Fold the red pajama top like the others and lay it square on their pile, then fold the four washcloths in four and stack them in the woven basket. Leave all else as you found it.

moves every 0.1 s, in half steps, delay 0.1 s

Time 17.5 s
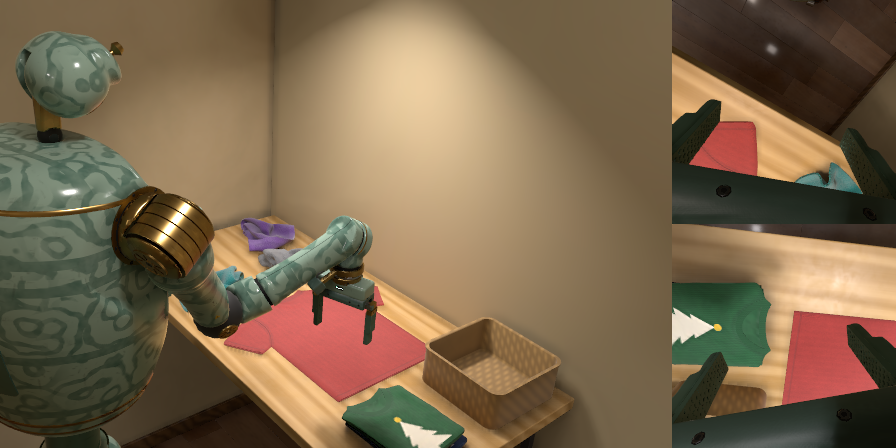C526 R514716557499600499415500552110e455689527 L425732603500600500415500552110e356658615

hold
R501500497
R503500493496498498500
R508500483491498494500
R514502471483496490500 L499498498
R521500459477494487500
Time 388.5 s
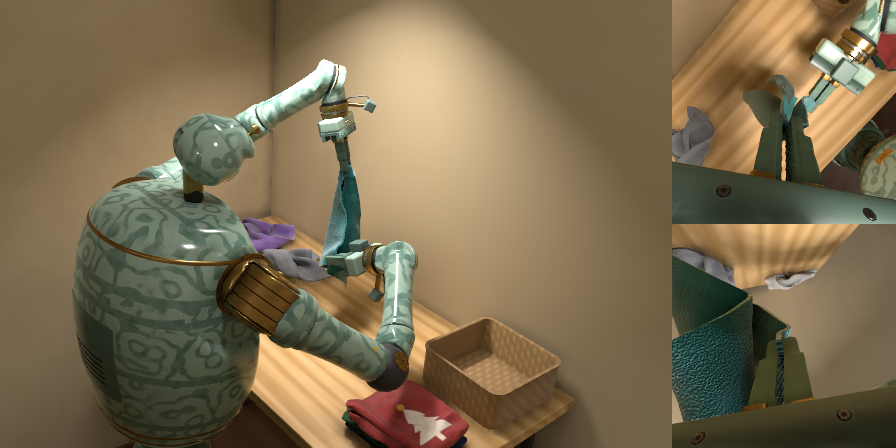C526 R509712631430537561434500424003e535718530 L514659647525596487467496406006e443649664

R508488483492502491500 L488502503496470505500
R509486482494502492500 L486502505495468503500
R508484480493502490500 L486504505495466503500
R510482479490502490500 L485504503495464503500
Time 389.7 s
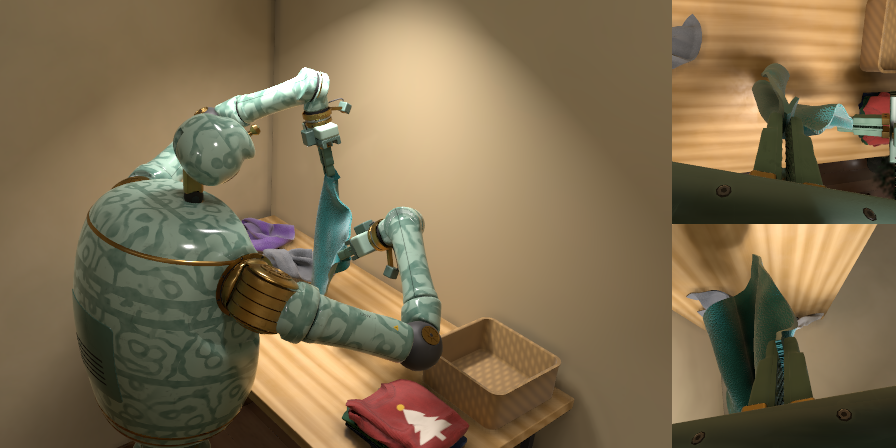C526 R516701616446565553430500428003e549699522 L504664650525597499545487412006e430644670

R508478476488502489500 L477512501496464501500
R506480477487502487500 L477512501496464501500
R506478477488502486500 L476516500497464502500
R504478478492504484500 L476516497497466499500
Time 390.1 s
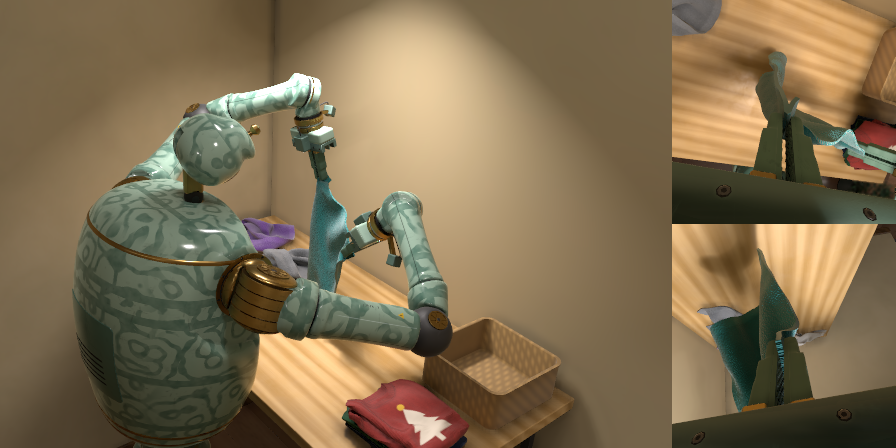C526 R518696611453575547429500429003e552690521 L499668651524597503568485428006e424643672

R503480479492506481500 L475516495497466499500
R501482480493506478500 L475518495494464499500
R500482483493506478500 L475518495496466498500
R499484484494506480500 L476518492496466498500
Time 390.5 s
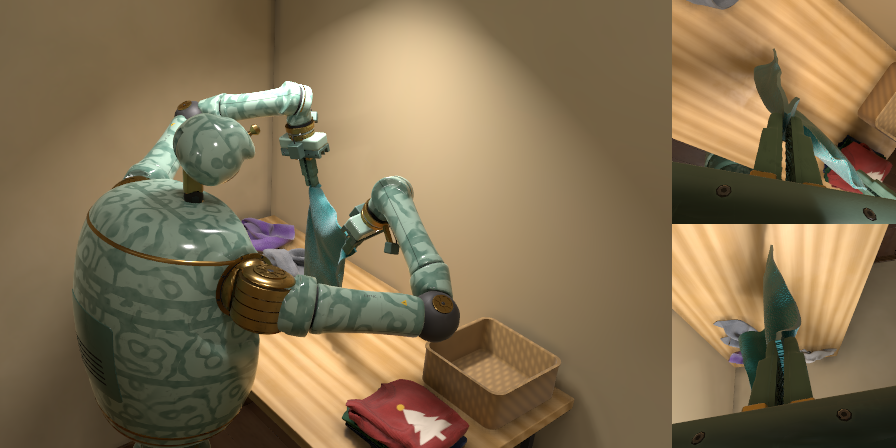C526 R518692606467583544427507432003e554681520 L494672650524597507585483450006e419642673

R496484483494506480500 L474518491494464499500
R494486485494506480500 L473520489496466501500
R494488485494506480500 L472520488497466499500
R493488483493506478500 L474520486496466498500
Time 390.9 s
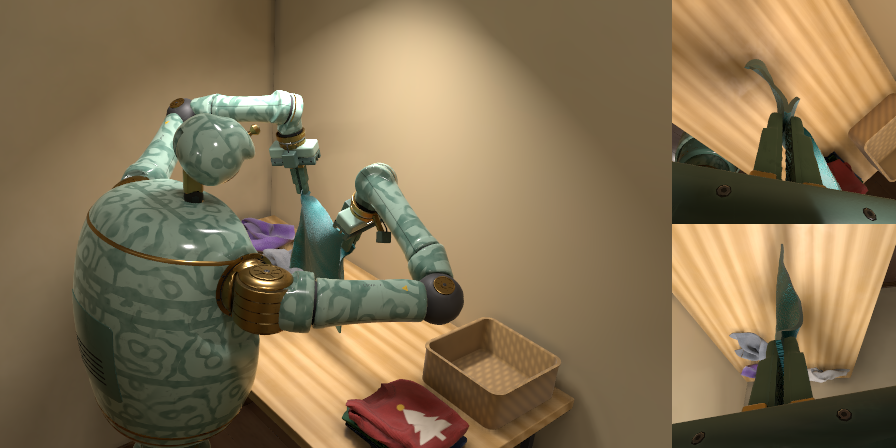C526 R518689603482589541425515436003e555672521 L488677648522597510595481475006e414641673

R490490482493506478500 L474520486496466498500
R489494483493504483500 L473522485494466499500
R488496482493504486500 L474522484495466496500e482486495
R486496480491504487500 L474520484495466496500e481488496
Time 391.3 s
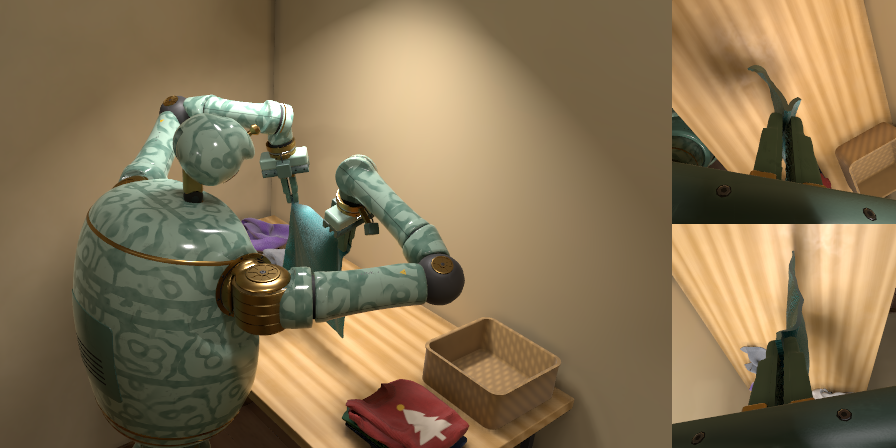C526 R515687600497593537425522438003e554663522 L483682645521597512598479502005e409639674

R485498481489504488500 L473520482495468496500
R483500482489504491500 L475520481495470496500
R485502481492504491500 L476518483495472496500
R488502482492502491500 L478518481495472496500
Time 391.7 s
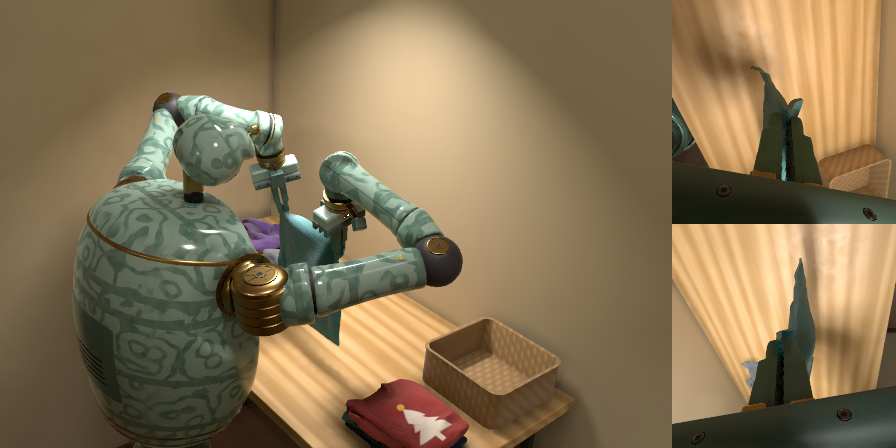C526 R512687596507595529425524438003e553655525 L477687642521597514593476526005e406637673

R486502483492502491500e493480512 L479516483496474498500
R487504485492502491500e493484514 L480514485496476498500
R488504486493502493500 L483514485498478497500
R489504488494502495500 L484514487498482497500
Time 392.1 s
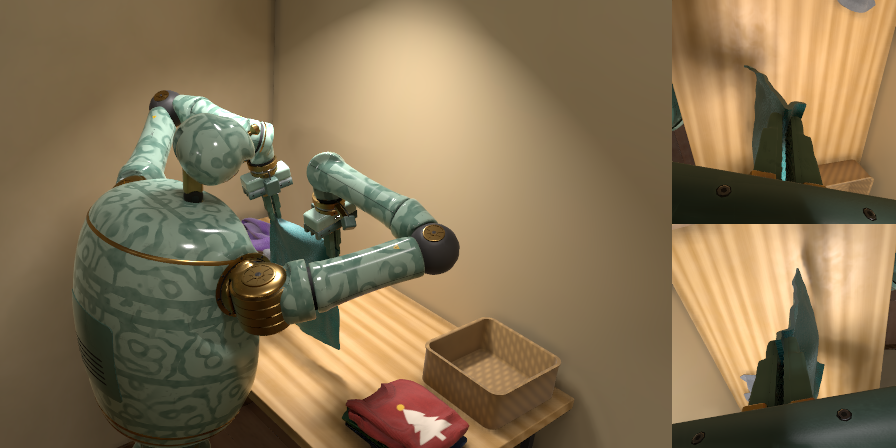C526 R509688592513596523426525438003e551650527 L473690638521597515586475545005e404636673

R491502487495502493500 L484512487496482498500
R491502487495502493500 L485510489497484499500
R490502490494502495500 L489508491499486498500
R493502493495502496500 L490508492499488498500
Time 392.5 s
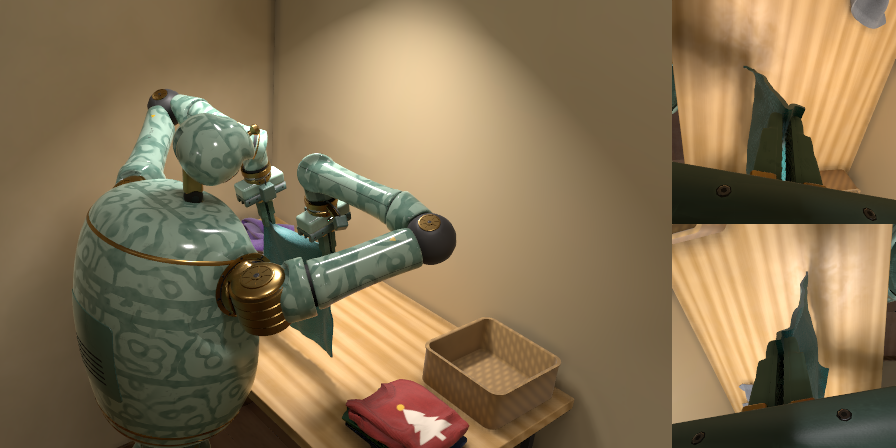C526 R507689590518597519426526438003e550646529 L470693636520597517578474556005e403635672

R494502495498502497500 L490506492497490499500
R497500495
hold
L500500500
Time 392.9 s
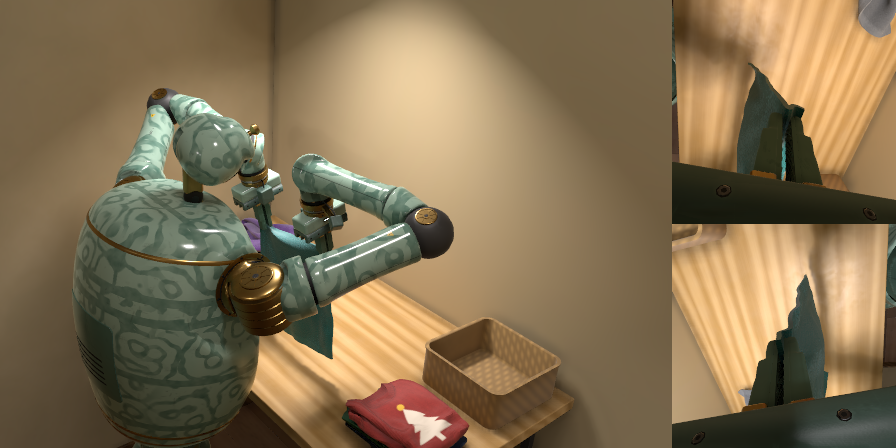C526 R506689589520596517426526438003e548644530 L468694634520597516575474561006e402634672

hold
hold
hold
hold
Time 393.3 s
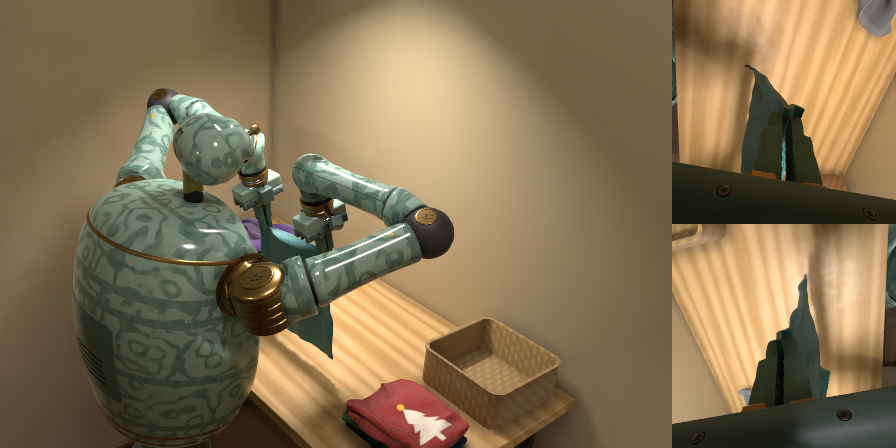C526 R506689589520597517426526438003e548644530 L468694634520597516575474561006e402634672

hold
hold
hold
hold
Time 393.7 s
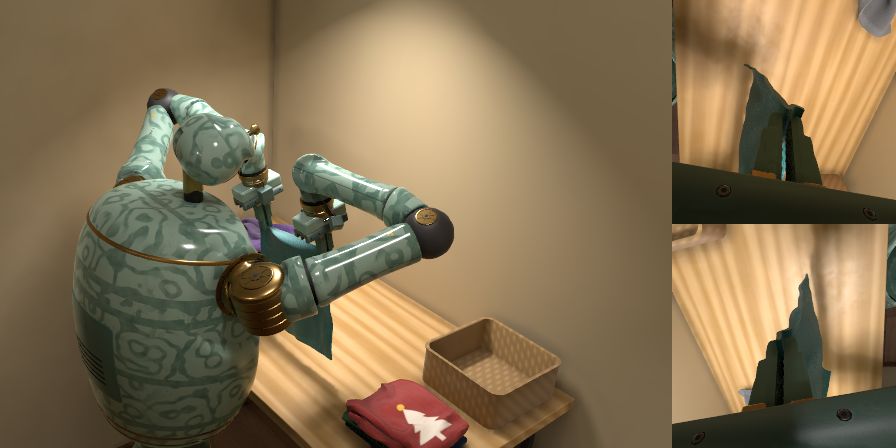C526 R506689589520597517426526438003e548644530 L468694634520597516575474561006e402634672

hold
hold
hold
hold
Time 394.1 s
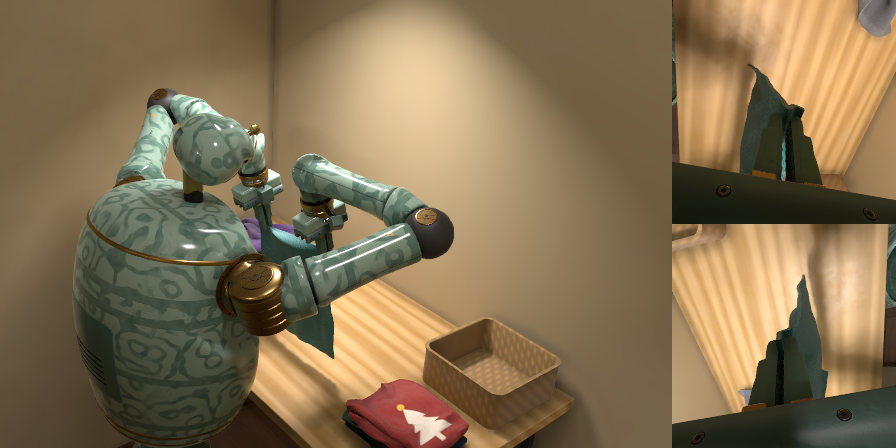C526 R506689589520597517426526438003e548644530 L468694634520597516575474561006e402634672

hold
hold
hold
hold
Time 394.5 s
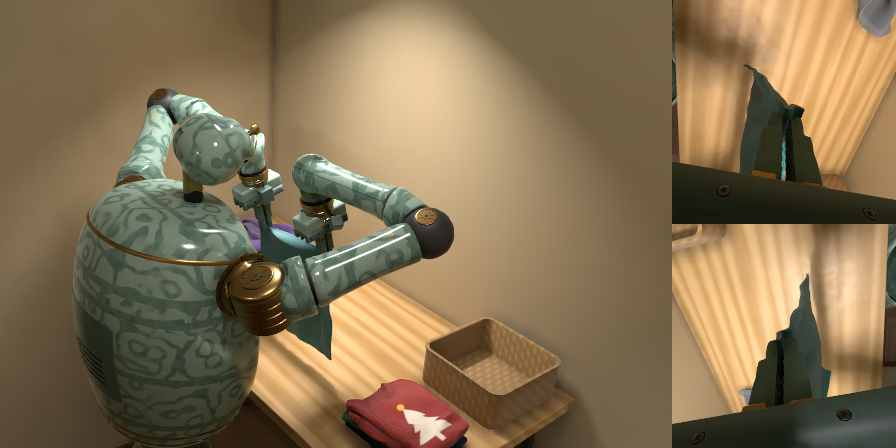C526 R506689589520597517426526438003e548644530 L468694634520597516575474561006e402634672

hold
hold
hold
hold
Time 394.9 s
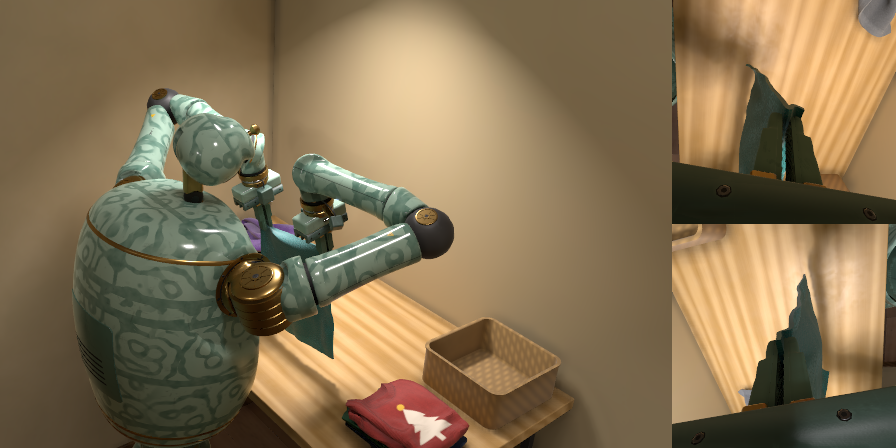C526 R506689589520597517426526438003e548644530 L468694634520597516575474561006e402634672

hold
hold
hold
hold
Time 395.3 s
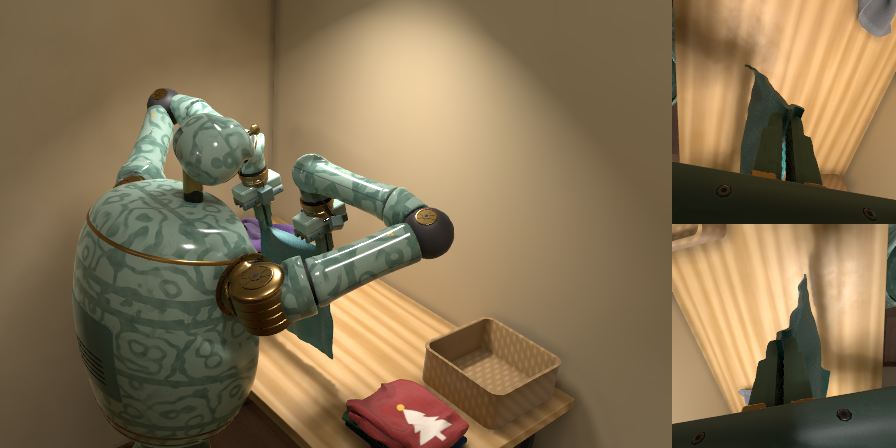C526 R506689589520597517426526438003e548644530 L468694634520597516575474561006e402634672

hold
hold
hold
hold
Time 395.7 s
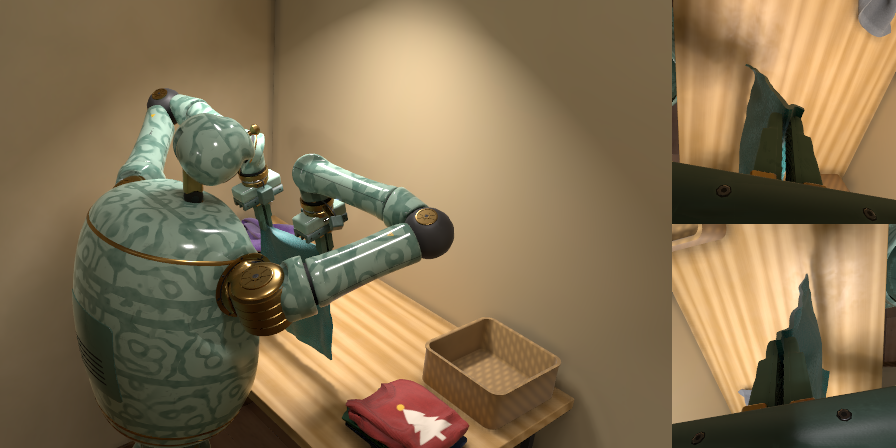C526 R506689589520597517426526438003e548644530 L468694634520597516575474561006e402634672

R496506498498500501500 L498508497
R495514496 L497516495498498501500
R495520496497500502500 L497522495498498504500
R495522496498500504500 L497524495
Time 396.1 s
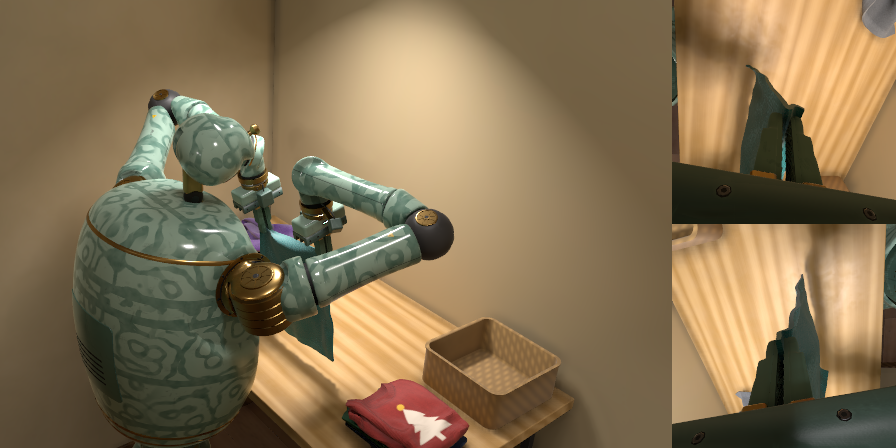C526 R505691588519597516426525438003e549645531 L468697634519597516575475562005e403635672

R498526497498500504500 L498528497497500502500
R499528498495500503500 L499530498495500503500
R502530503497500502500 L502530503
R508532509 L507532507
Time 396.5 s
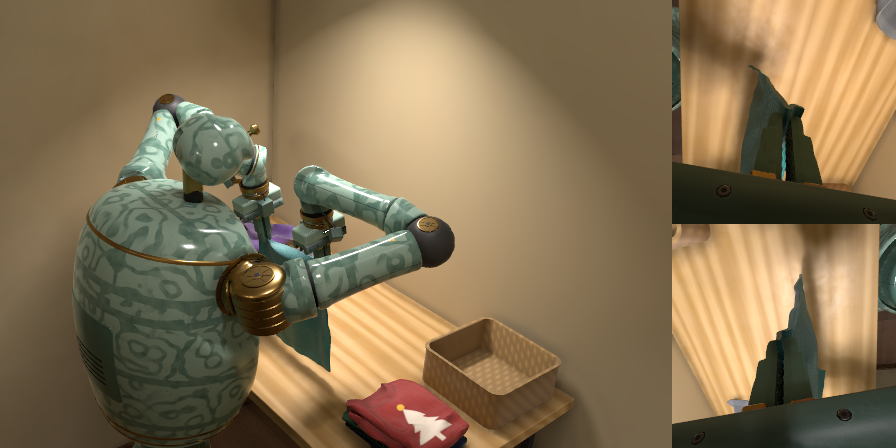C526 R505698588516598513425521437003e550649532 L468703634516598514575479562005e405638674

R519532514 L515534511
R525534519 L521534517
R529534524e508548502 L525534522
R530534526 L526532524
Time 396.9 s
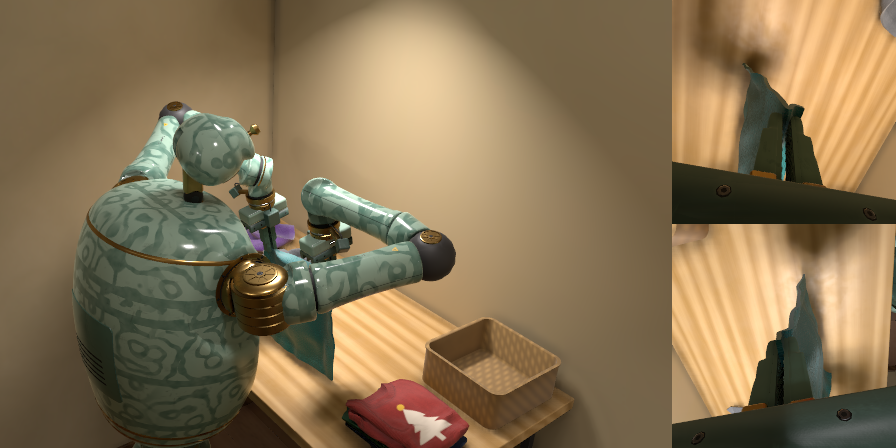C526 R510705592516598513425520437003e551657532 L472711637516598513575479562005e408644675

R532532529 L529532524
R535532530 L530530526
R536532531 L532530529
R537530533503500501500 L535528530
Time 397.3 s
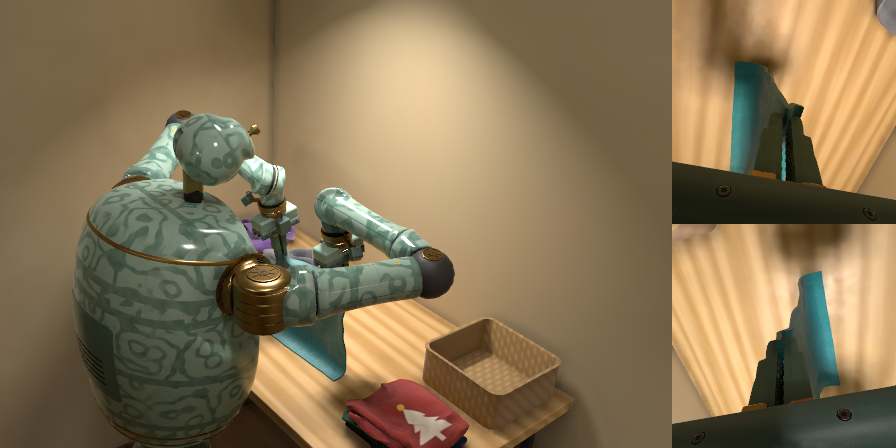C526 R518713598516598512425520437003e552666533 L478718643516598513575479562005e412650677

R538530535 L535528530
R537530533 L534528528
R536532531 L534530528
R535534530e492540510 L532532529
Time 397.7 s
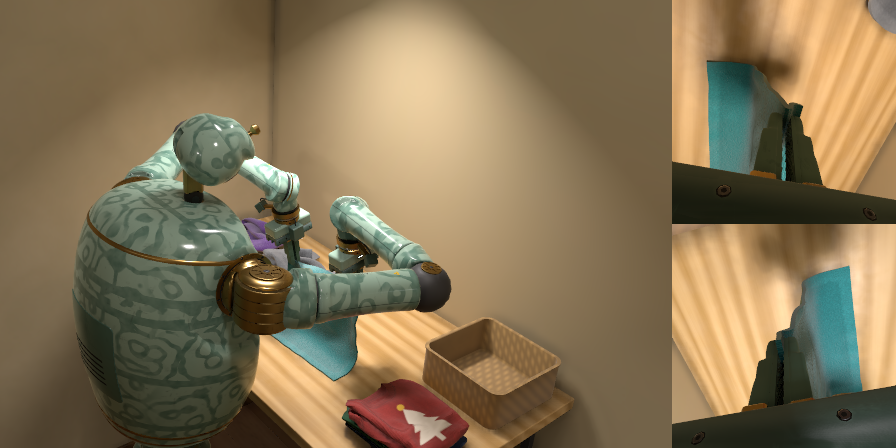C526 R526720606515598513425520437003e551674534 L486725649516598513575479562005e416655677

R533534531 L532532529
R534534532 L534530528
R536534531 L532530526
R536532531 L532532526
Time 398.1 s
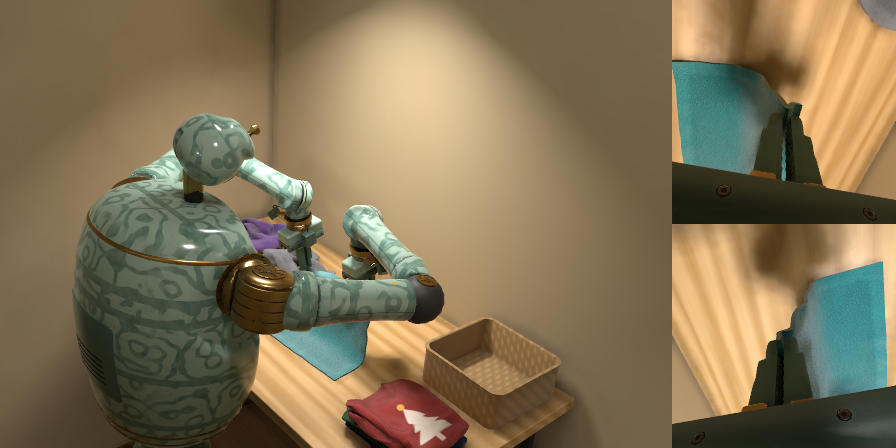C526 R535728612515598512425520437003e550682537 L494733656516598513575479563005e420661677

R533534531 L531532527
R534534532503500498500 L532532529
R538536535 L536534531
R542540537 L539536532
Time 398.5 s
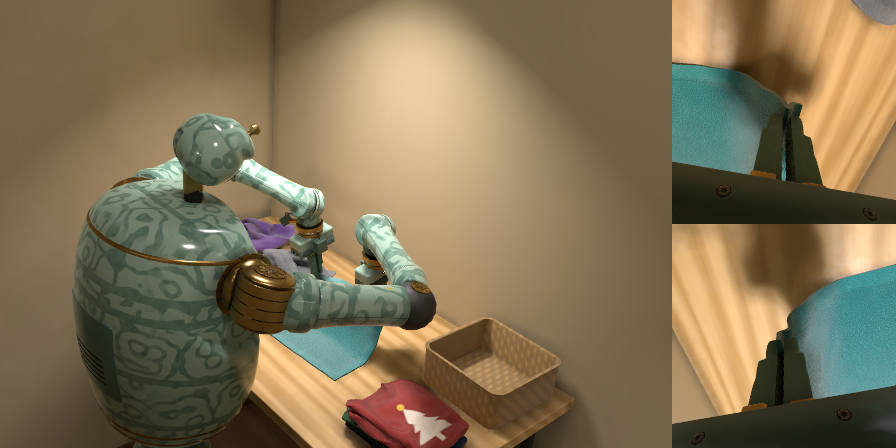C526 R543737619516598513425520437003e547688540 L502740662516598513575479563005e426667676

R544544540 L540538533
R541542540 L540536533502500499500
R534532532 L534528528
R525520522 L522518519
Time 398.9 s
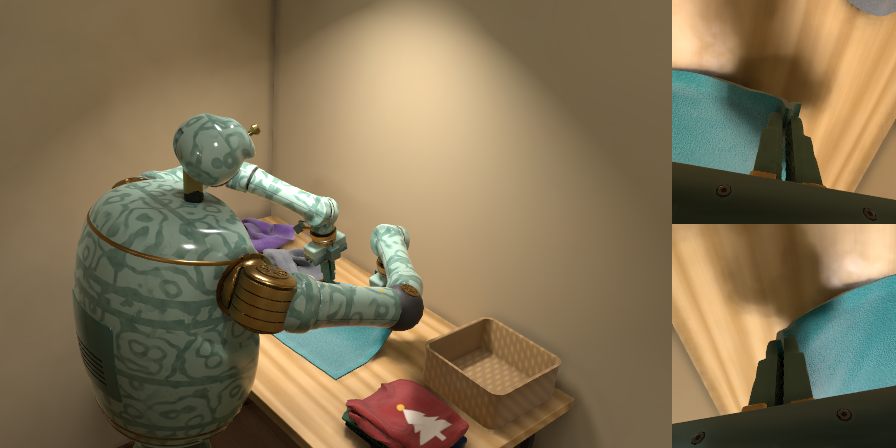C526 R552747627516598512425520437003e542693546 L511748670516598513575479562005e432674673

R508504509 L507504507
R492486496 L494490495
R478470481 L482476484
R466460472 L474468476
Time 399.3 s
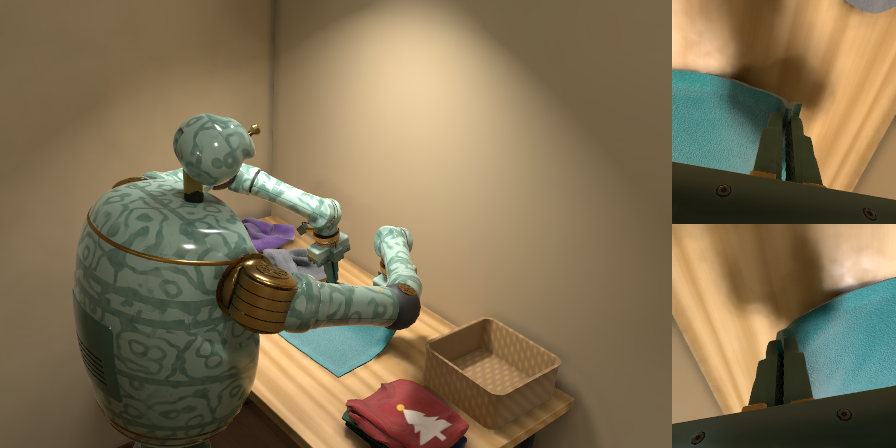C526 R553746628516598513425521438003e541694548 L512749671517598514575479562005e434675672

R459454465 L466464472e476466511
R453452459 L463462467
R452456458 L460466467
R453464459 L461474468
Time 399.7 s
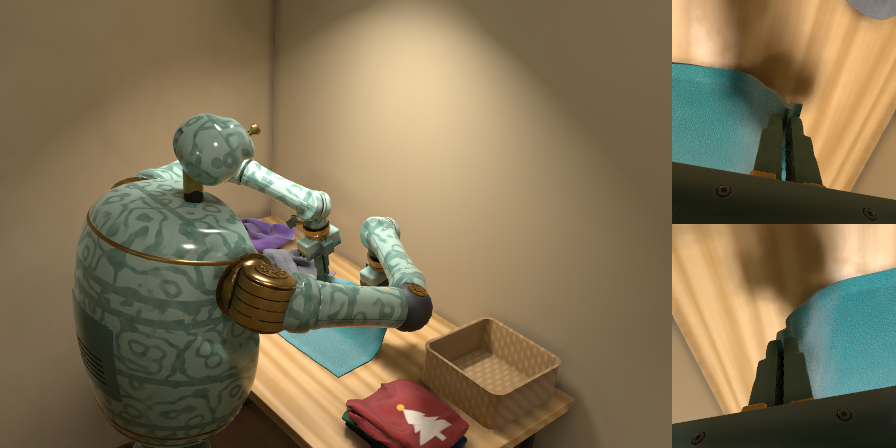C526 R544737620517598514425522438003e546690542 L504741664517598514575478562005e429669675

R458478463 L465484470
R464488469500500500500 L470492474502500499500
R468496471501500497500 L475498478503500498500
R470498474502500496500 L476498480502500496500
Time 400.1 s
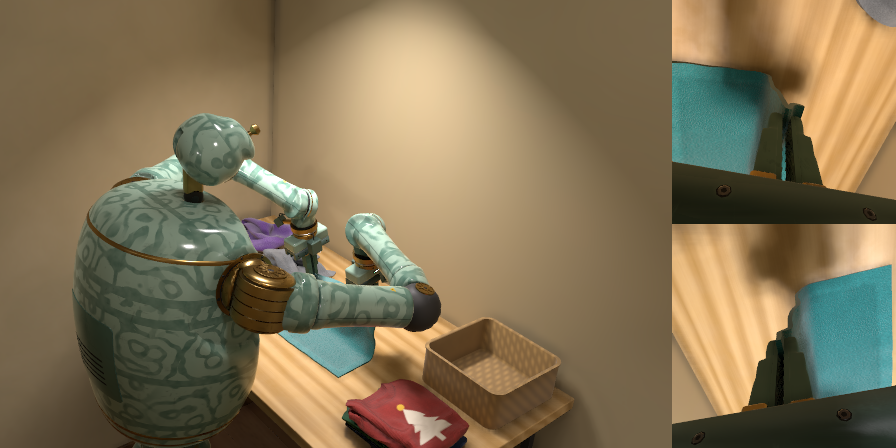C526 R536733613517597515425523438003e549687537 L497738658518597515575477562005e423665677

R473500478503500498500 L478500481504500495500
R474502479503500498500 L479502483
R476502480502500496500 L483502485503500498500
R479502480502500496500 L485502486502500496500
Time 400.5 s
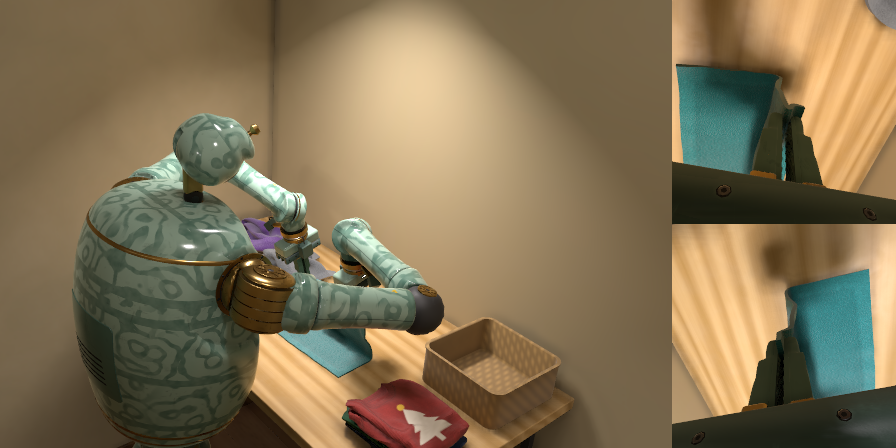C526 R530733608520596517426526438003e550687534 L492738654521596517574473561005e420665677

R482502484503500498500 L487504487
R485502489 L488504489502500499500
R491502494501500497500
R498500497e498508501
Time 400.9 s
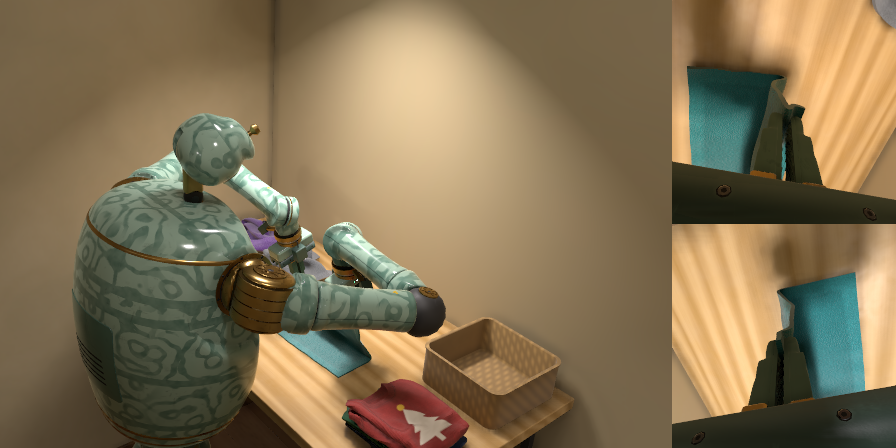C526 R526734605522596519426529439003e550687532 L490739652522596519574471561005e419665678

R499498498500500500500e499508498
hold
R500500500
hold
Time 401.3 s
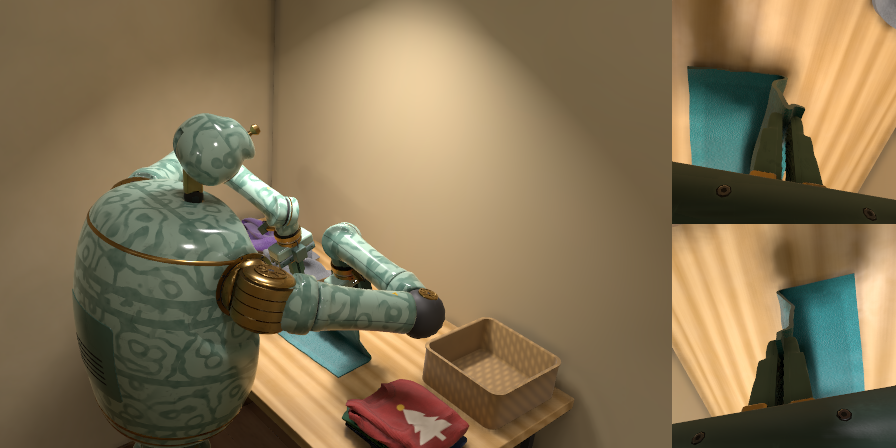C526 R526734605522596518426529439003e550688532 L490739652522596519574471561005e419665678

hold
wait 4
R499500498 L497500499
R497506495502500499500 L495504496501498497500
R494514492502498496500 L493512493502498496500
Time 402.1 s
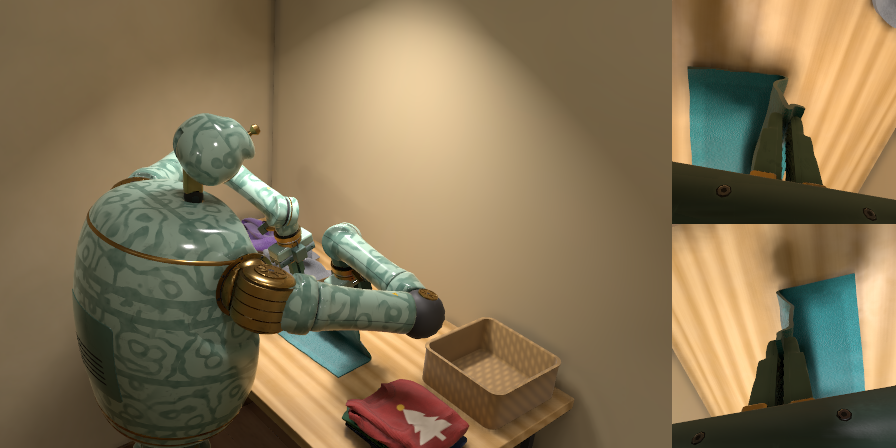C526 R526734605522596518426529439003e550688532 L490739652522596519574471561005e419665678

R492520488504498495500 L490518490504498495500
R491528487504498495500 L487522485504498495500
R490534485505498494500 L486526483504498492500
R490536485505498494500 L486530483504496492500
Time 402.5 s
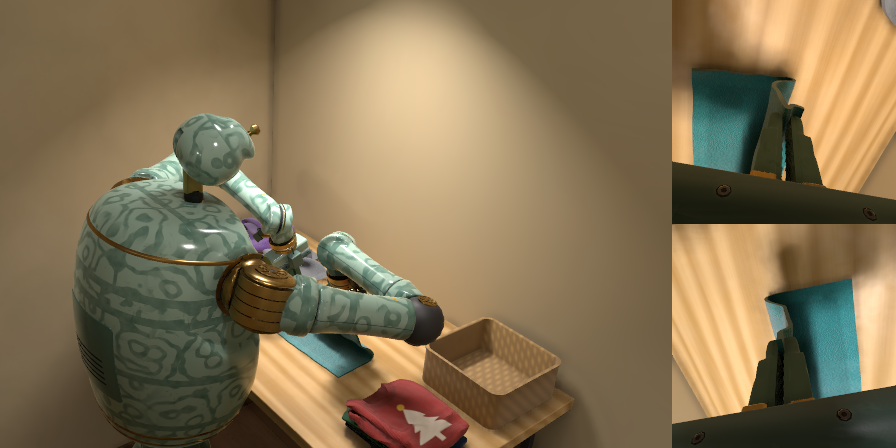C526 R524739603525595521428532438003e550691530 L487743650525594521572467562005e418668678

R489536483505498494500 L485532486505496494500
R489538483504498492500 L485532486505500494500
R487538485505498494500 L488532486504500492500
R488538486505500494500 L488532486504500495500
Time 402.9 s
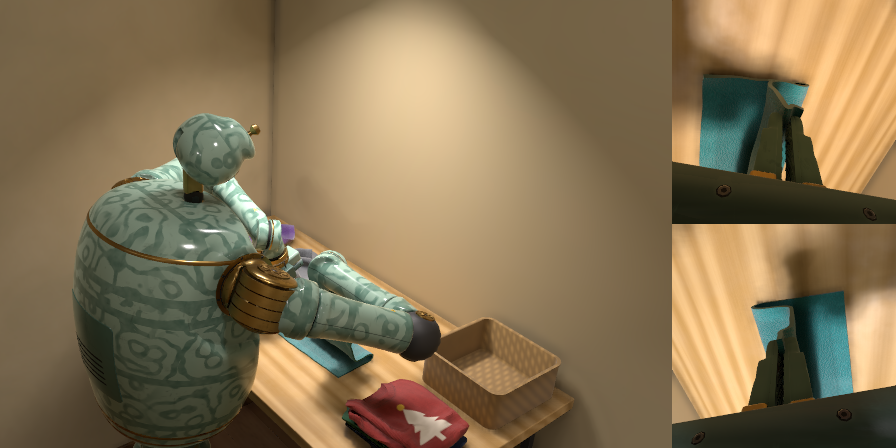C526 R522748600530592525431538439003e548698527 L485750647530592525569461561005e418674678

R491540487505500494500 L488532486504500495500
R493538490505500494500 L490532490505500494500e505524497
R493536490504500495500 L493532493505500494500
R495534493502500496500 L494530495
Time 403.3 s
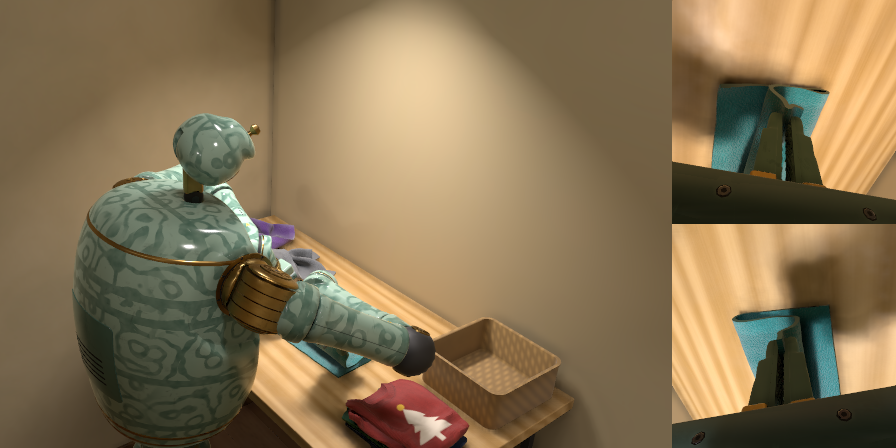C526 R520756597534590528433544440003e546704524 L482758644534590528567456560005e419680677

R497528495503500498500 L497522495502500499500
R498520497503500498500 L498516497503500498500
R501510497
hold
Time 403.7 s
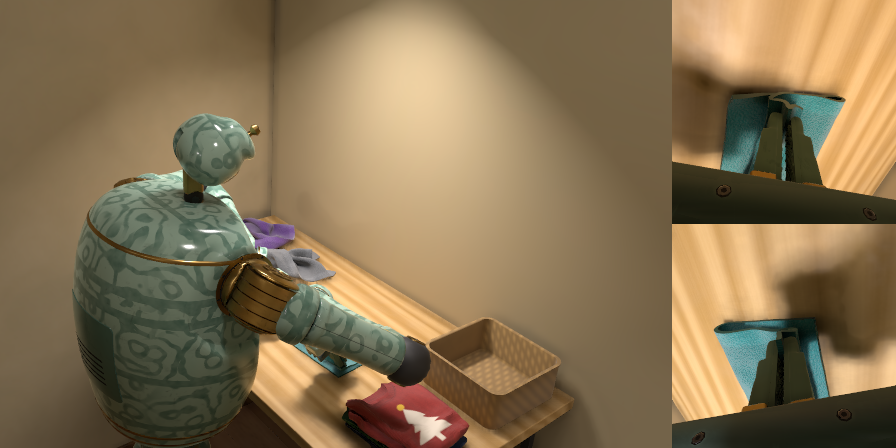C526 R520763596536588530434547441003e544708522 L482763643536588530566453559005e420685676

hold
hold
L495498496
L490498492
L487498492497500499500
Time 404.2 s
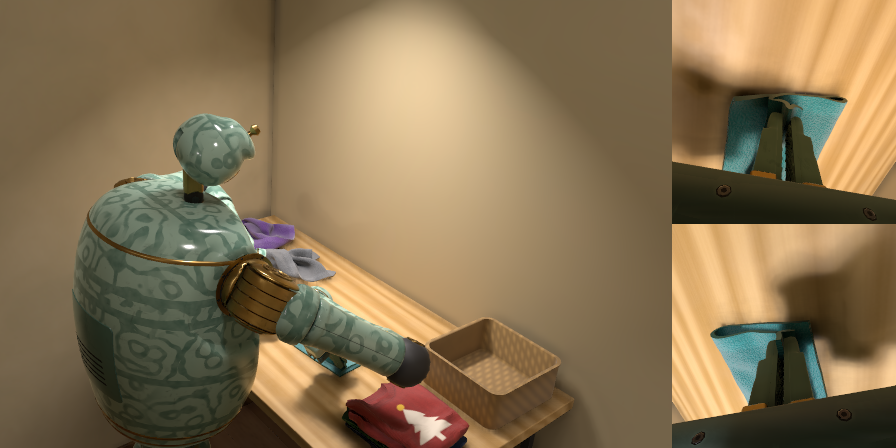C526 R520763596536588530434547441003e544709522 L481763643536588531566453559005e419685676

L489496491
L493496493
hold
hold
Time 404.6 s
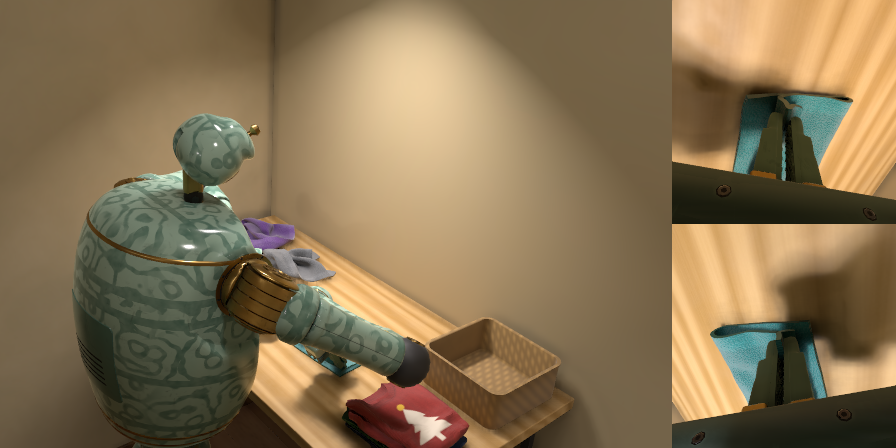C526 R520763596536588530434547441003e544709522 L479763641537588530565453559005e418685677

R498498501500500500540 L500500500500500500530
R498498501500500500540
R500500500500500500535
L499500498
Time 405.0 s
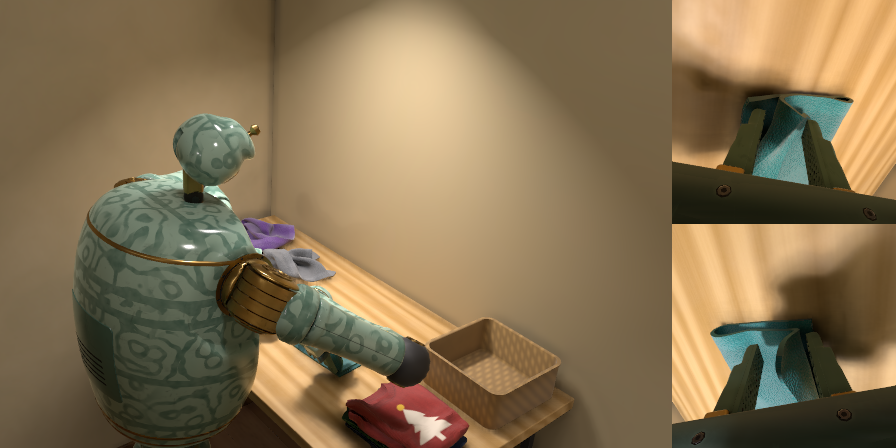C526 R520763596536588530434547441046e544709522 L479763641536588529565453559035e418685677

hold
R499498498
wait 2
L499498498
R496492498 L496492498
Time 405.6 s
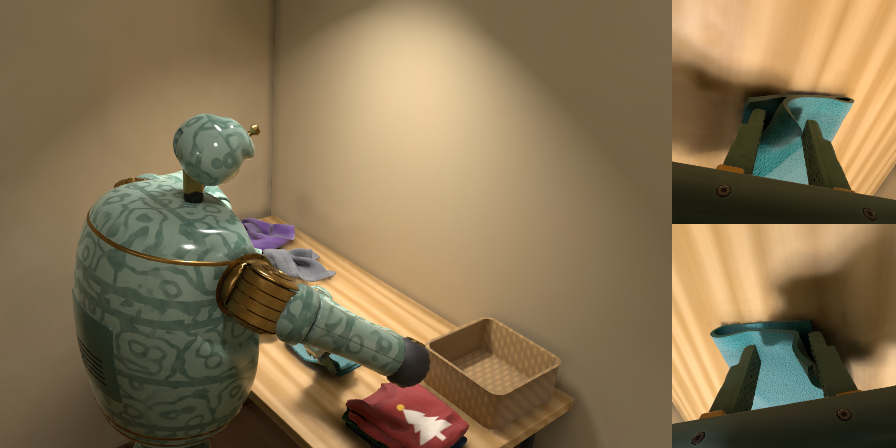C526 R520763596536588530434547441046e544709522 L479763641536588530565453559035e418685677

R493484493498500501500 L491486494499500503500
R490478490 L489482491498500504500
R489474491497500502500 L489480491498500504500
R489472491498500504500 L487478492498500504500
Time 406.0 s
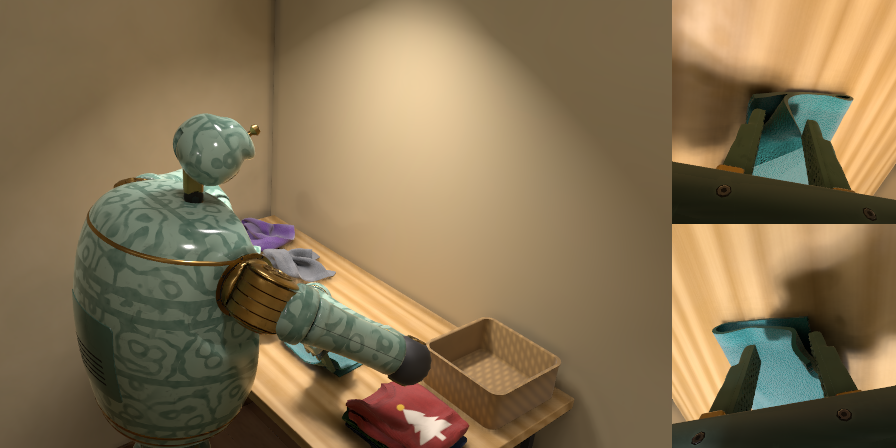C526 R518760595535589529434546441046e545708522 L477761640535589529566455560035e418684677

R490470492498500504500 L488474493498498504500
R491470494496506505500 L492470496495496503500
R495472496497514509500 L494466499493492505500
R497470502496522512500 L494462509491486504500
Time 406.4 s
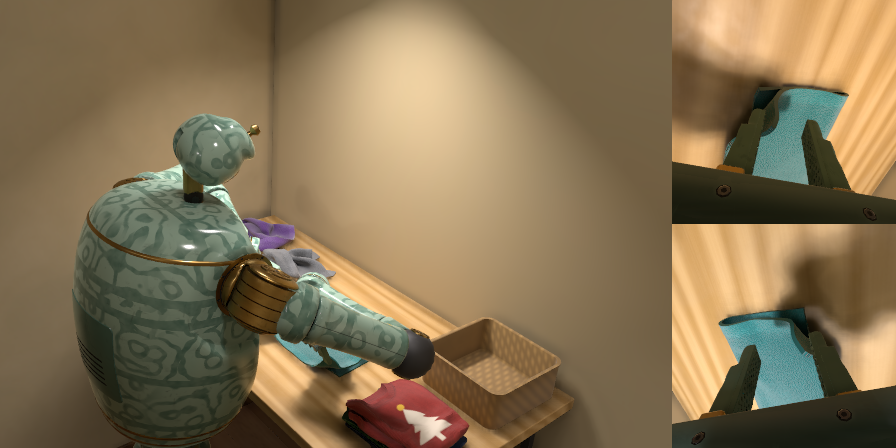C526 R516754593533591527431542441046e546704524 L475755638532591527567458562035e417680678

R498468508497528514500 L492460517489482505500
R495468513499532516500 L491460526489480505500
R495470518499532516500 L493460532489480505500
R495472521499532516500 L493458536487480506500
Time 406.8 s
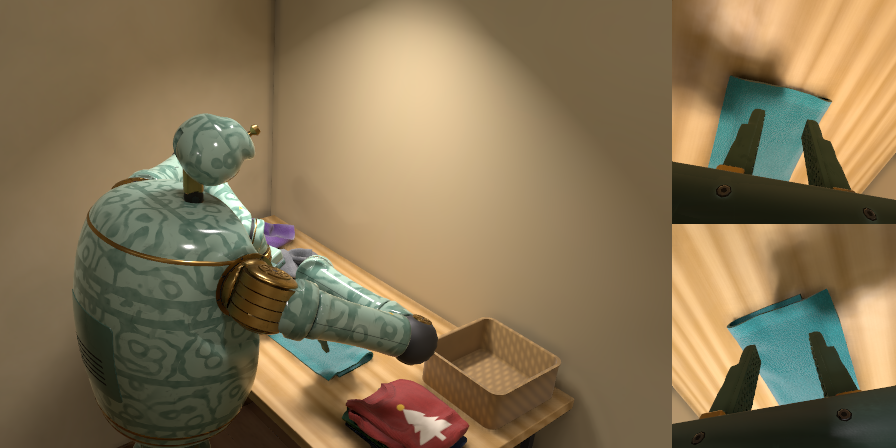C526 R515747595527594520416533456046e547699529 L473746642526594523559466573035e412673679

R494474523500532517500 L490460538486480505500
R494480523499532516500 L491462540488482503500
R493486522499530516500 L491466540489480505500
R493490522500530514500 L493470539491478504500e473476499
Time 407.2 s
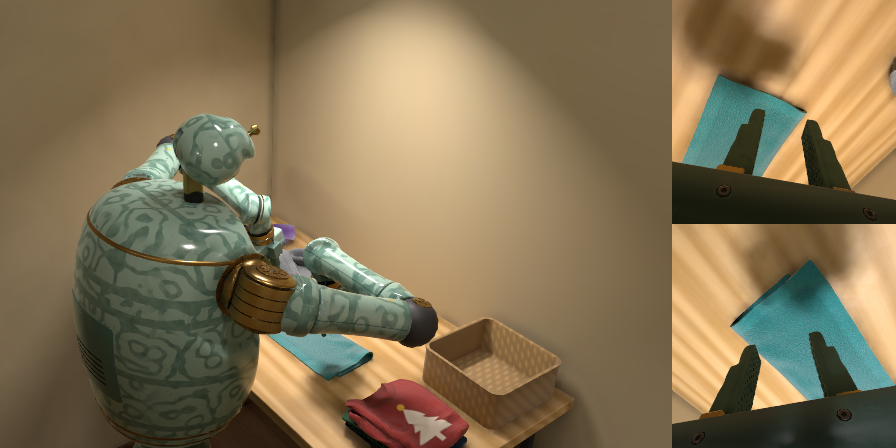C526 R514742600519597514405522479046e548693535 L472737650519597517549475584035e403666680

R495496521499532513500 L493472539491478501500
R495498521498530508500 L494474541493478500500
R494500519499530506500e491498523 L495476542494476499500
R493500522499530506500e490500524 L497476541496474498500
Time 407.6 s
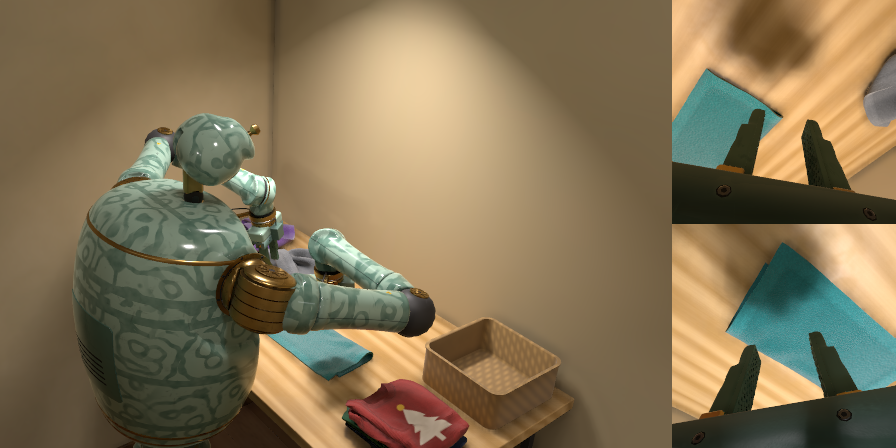C526 R513741605513599509401512502046e546691539 L470731659516598513534483592035e397662680

R493500522497530507500 L497476541496474498500
R493500522499530506500 L496478544497474499500
R490500521499530506500 L496480547497474499500
R491500523499530506500 L497480548498474497500
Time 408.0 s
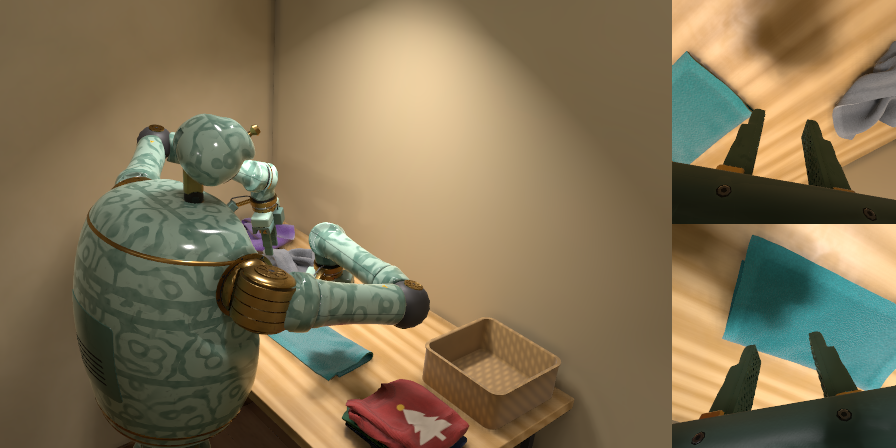C526 R511741610510599506404508525046e544690545 L470726669514598512515486598035e393661679

R492502524499530506500 L498480547498474497500
R491502523499530506500 L497482548496476498500
R491502523499528506500 L497484548496476498500
R491502523498526504500 L498486547496476498500
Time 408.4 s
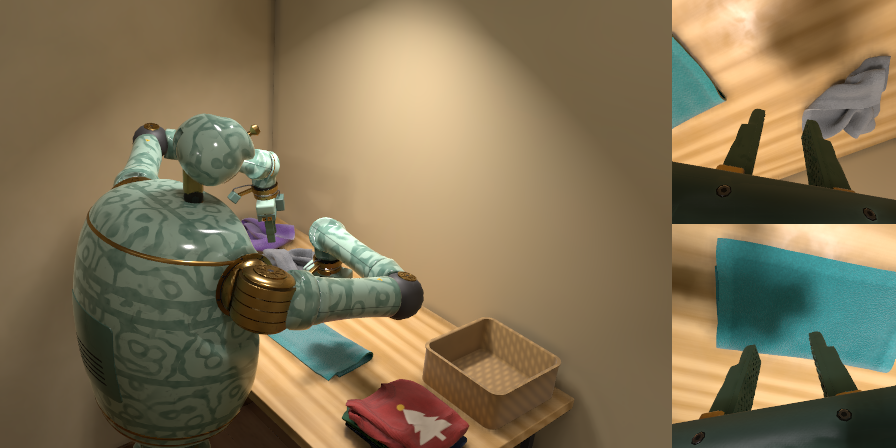C526 R509741615506600503412504547046e542688550 L469722680514598512495489599035e390660679

R490504521498526504500 L499488544496478498500
R491504518501524504500 L500490539499480498500
R492502517501520504500 L500492536499482498500
R494502516499518503500e487506513 L500494532499486498500
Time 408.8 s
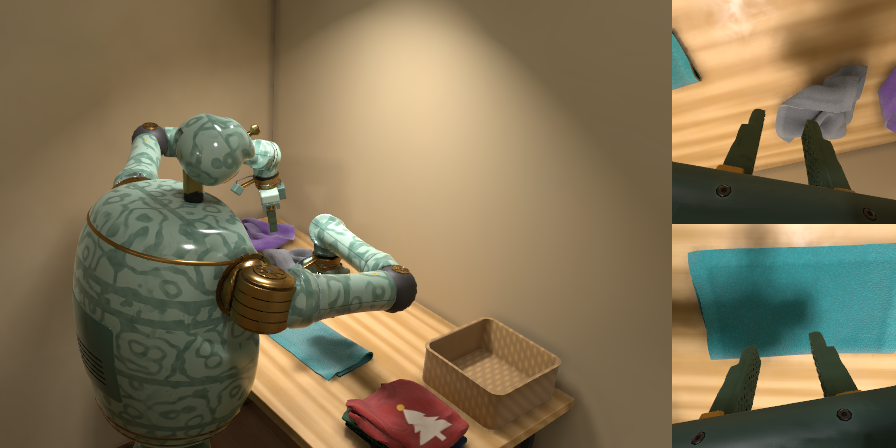C526 R508742620503600501423502564046e539687554 L469719690513598511478492597035e390659679

R495502513499516503500 L499496527499488498500
R495502511499512503500 L499496523499490498500
R496502508499510503500 L500496517499492498500
L500498510500494500500
